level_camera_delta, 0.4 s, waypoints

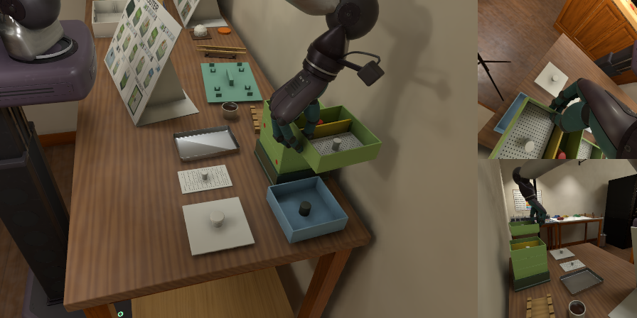R 138 417 518, 27 96 9, -91 29 -29, 0, tips 15 38 124, 24 51 125, 7 52 125, -10 43 56, -22 42 51. Base. Camera 625, 4 67 74, 100 -6 0

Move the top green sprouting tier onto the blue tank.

R501569456502500495500t503522491i497489495m499491496r500500500l500500500
